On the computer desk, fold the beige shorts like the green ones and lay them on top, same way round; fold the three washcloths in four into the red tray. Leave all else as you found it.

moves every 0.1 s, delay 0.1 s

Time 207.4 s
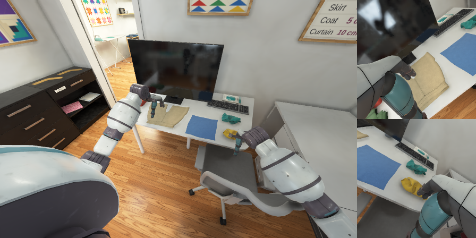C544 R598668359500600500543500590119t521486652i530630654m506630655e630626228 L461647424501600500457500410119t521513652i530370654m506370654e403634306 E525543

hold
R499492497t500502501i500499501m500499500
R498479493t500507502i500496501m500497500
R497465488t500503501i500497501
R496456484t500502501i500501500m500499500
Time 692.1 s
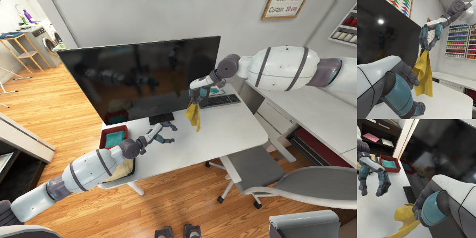C549 R527614377500600500411500545000t517557650i526566654m506569654e642541304 L491651349585550516490545411046t521475653i530409655m506408655e361621240 E495548

L481495523484488479500e506508493
L481496521487489481500e505508493
L480499520488489483500e505508493
L480500519489490484500e505508493
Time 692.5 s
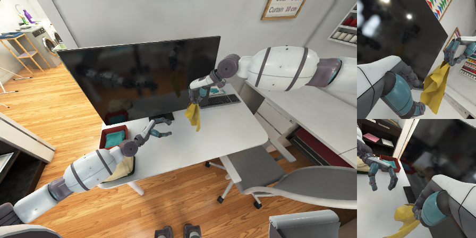C549 R527614377500600500411500545000t517557650i526566654m506569654e642541304 L484648358593528521514525404046t521475653i530409655m506408655e363624238 E495548

L480500518490491486500e504506494
L482503514491492488500
L484503512492492489500
L487503511494493491500
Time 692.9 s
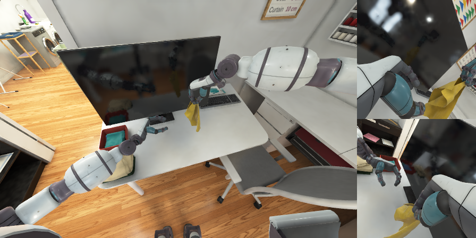C549 R527613378500600500411500545000t517557650i526566654m506569654e642541304 L477648365594514530529508405046t521475653i530409655m506408655e364626236 E495548

L489502509495495493500
L492502506497497495500
L494501504498498497500
hold
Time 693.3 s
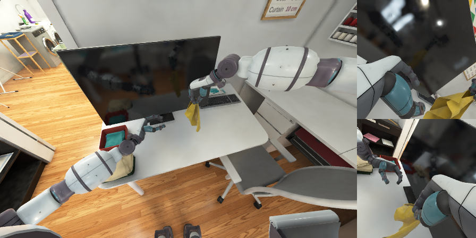C549 R527613378500600500411500545000t517557650i526566654m506569654e642541304 L473648368594508534534501406046t521475653i530409655m506408655e365627235 E495548

hold
hold
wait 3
L500499500
L500495501
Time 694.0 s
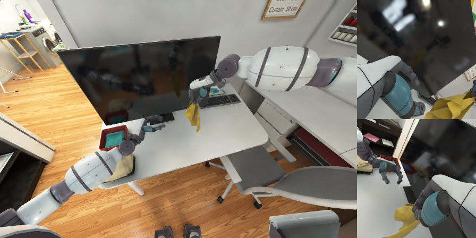C549 R527613378500600500411500545000t517557650i526566654m506569654e642541304 L473648368594509534534501406046t521475653i530409655m506408655e365626235 E495548

L500493502
hold
hold
hold
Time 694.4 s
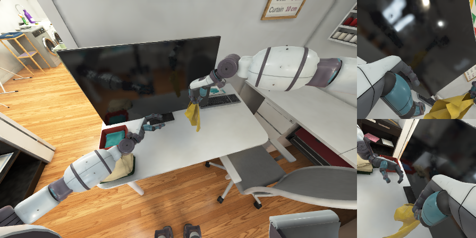C549 R527614378500600500411500545000t517557650i526566654m506569654e642541304 L473646369594509534534501406046t521475653i530409655m506408655e364625237 E495548

hold
R499499500500499500500
R498498499500497500500 L500498500
R497496498500495500500 L500497501501500500500
R497494498500493500500
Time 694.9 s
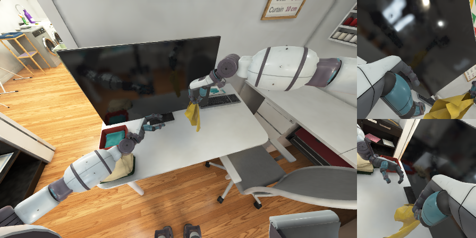C549 R526613377500600500410500544000t517557650i526566654m506569654e642541304 L473646369594509534534501406046t521475653i530409655m506408655e363624237 E495548

R496493498500491500500 L501500500
R495492497500490500500 L501501500
R494491496500489500500
R493491497500489500500 L501501500
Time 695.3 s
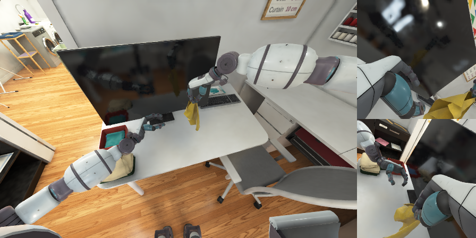C549 R525610376500600500405500531000t517557650i526566653m506569654e641541306 L473646369594508534534502406046t521475653i530409655m506408655e364625237 E495548

R494491497500489500500 L501501500
R494491497500489500500 L502501500499499500500
R494491496500488500500e493497507
R494492496499488500500 L501501500
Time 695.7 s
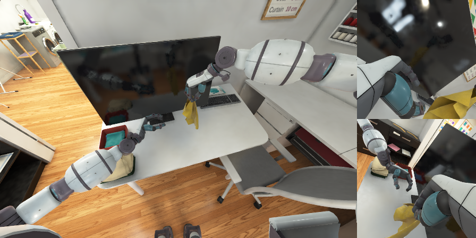C549 R522606375500600501401500516000t517557650i526566653m506569654e638541308 L474646369593508535535501406046t521475653i530409655m506408655e363624238 E495548

R494491497499489500500 L501503500
R494492497500489500500
R494491497500489500500 L501500501
R494492497500489500500 L502501500
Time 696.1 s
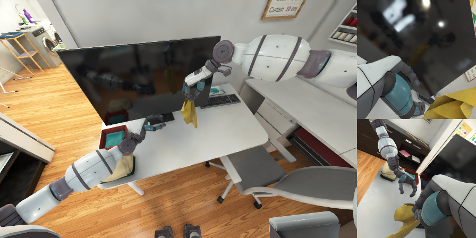C549 R520603373500600500400500500000t517557650i526566653m506569654e635541311 L474647369593509535535501406046t521475653i530409655m506408655e364624238 E495548

R494492497500489500500 L502502500
R494492497500488500500
R494492496499488500500 L501501500
R494491497500489499500e489496509 L501502500
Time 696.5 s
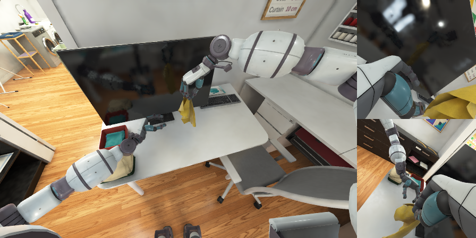C549 R517599372500600500401500483000t517557650i526566653m506570654e631542314 L474647369593509535535501406046t521475653i530409655m506408655e364625238 E495548

R494491497500489499500e489495508 L501502501
R494491497500489500500e489496508 L501501501
R494493496499489500500 L501501501
R494494497499489500500 L501503500
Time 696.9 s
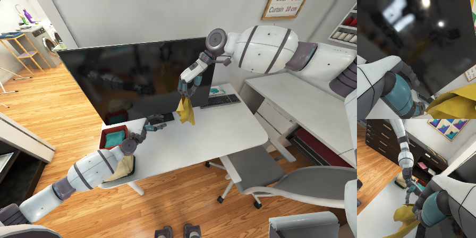C549 R515596371500600500405500468000t516557650i526566653m506570654e627540317 L475648370593508535535501406046t521475653i530409655m506408655e365626238 E495548

R493492497500489500500 L501502501
R494491497500489500500 L501501501
R494492496500488500500 L501501501
R494493496500489500500 L502501500
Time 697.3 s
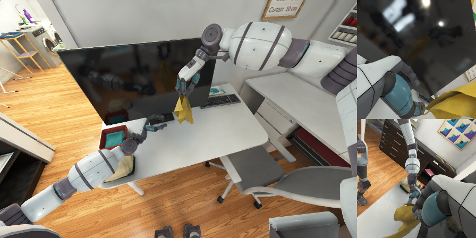C549 R512593369500600500411500454000t516557650i526566653m506570654e623540321 L476648370593509535535501406046t521475653i530409655m506408655e366626238 E495548

R495493497500490499500 L501501501
R496494498500492499500e490494506 L501501501
R496496498500494500500
R498498499500497500500
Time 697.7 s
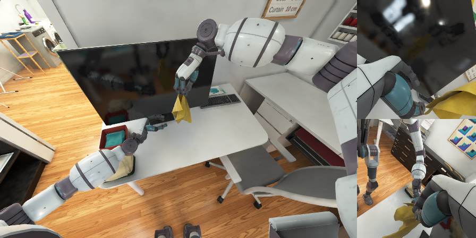C549 R510590368500600500418500442000t516557650i526566653m506570654e619539323 L476649370593509535535501406046t521475653i530409655m506408655e366627239 E495548

hold
L501500500
hold
hold
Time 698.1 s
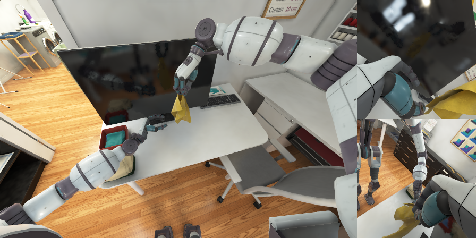C549 R510590368500600500419500441000t516557650i526566653m506570654e619539323 L476649370593509535535501406046t521475653i530409655m506408655e366627239 E495548

hold
L500501500
L500503499
L500504499
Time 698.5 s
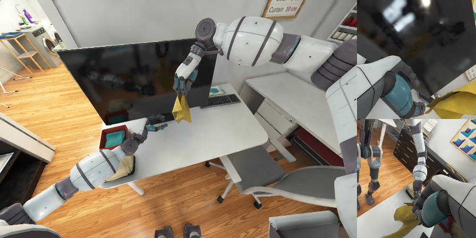C549 R510590368500600500419500441000t516557650i526566653m506570654e619539323 L476649370593509535535501406046t521475653i530409655m506408655e367627238 E495548

hold
hold
hold
hold
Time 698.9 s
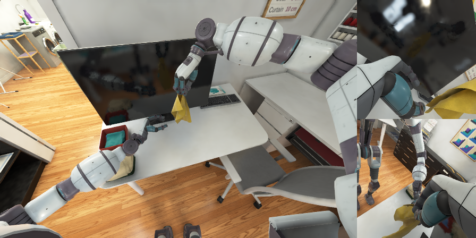C549 R510590368500600500419500441000t516557650i526566653m506570654e619539323 L476650370593509535535501406046t521475653i530409655m506408655e367628238 E495548

hold
hold
hold
hold
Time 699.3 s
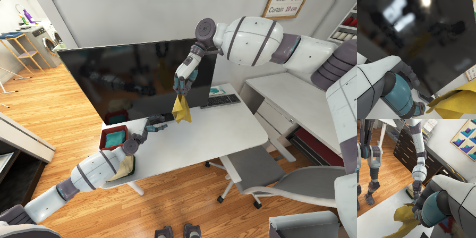C549 R510590368500600500419500441000t516557650i526566653m506570654e619539323 L476650370593509535535501406046t521475653i530409655m506408655e367628238 E495548

hold
hold
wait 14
L500499500i500501500m500501500
L501496500
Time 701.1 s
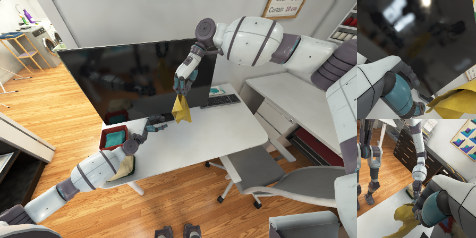C549 R510590368500600500419500441000t516557650i526566653m506570654e619539323 L476650370593509535535501406046t521475653i530409655m506408655e367628238 E495548

L502493500t500499500i500502500m500502500
L503489501
L504487502i500502500
L505486502t500498500i500503499m500501500
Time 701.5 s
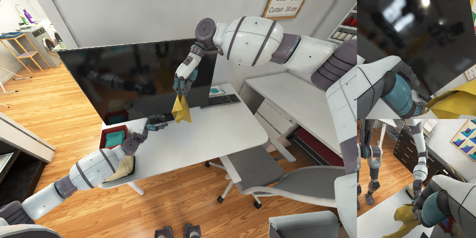C549 R510590368500600500419500441000t516557650i526566653m506570654e619539323 L477646370593509535535501406043t522474653i530411655m506410654e364624242 E495548

L507486502t500493499i500506499m500502499
L509487502t500498500i500501500m500502500
L509488503t500495499i500504499
L509489502t500501500i500499500
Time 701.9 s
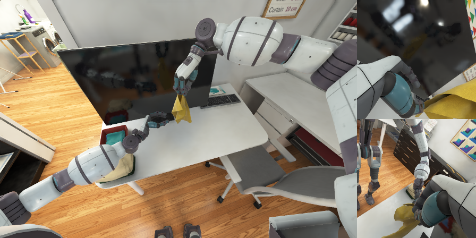C549 R510590368500600500419500441000t516557650i526566653m506570654e619539323 L481641371593509535535501406036t522470653i530415654m506412654e362619247 E495548

L510490503t500499500i500502500
L512492503t501491498i500506499m500503499
L514493504t500499501i500501501m500503500
L515494504t500498500i500501500m500502500
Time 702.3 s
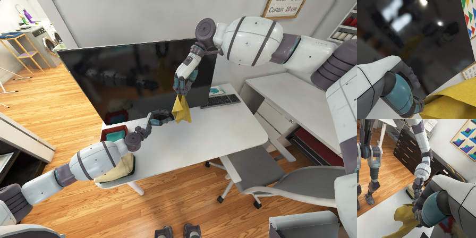C549 R510590368500600500419501441000t516557650i526566653m506570654e619539323 L485637372593509535535501406027t522465652i530419654m506414654e363617253 E495548

L516495504t500492499i500505499m500504499
L512496505t499500500i500499500m500502500
L507499507t500498500i500502500
L501500511t500494499i500505499m500503500
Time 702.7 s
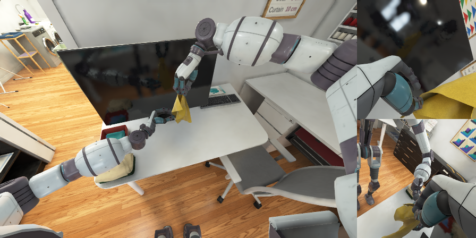C549 R510590368500600500419500441000t516557650i526566653m506570654e619539323 L490636374593509535535501406025t522464652i530419654m506417654e365617257 E495548

L498501515t500502500i500499500m500499500
L498502516t500504501i500497501m500500501
L500503515m500499501
L503503511
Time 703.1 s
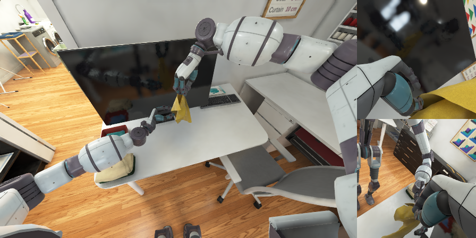C549 R510590368500600500419501441000t516557650i526566653m506570654e619539323 L490637381593509535535501406027t522465653i530418655m506417655e367618260 E495548

L506503508
L508503505
L509502503
L506502502
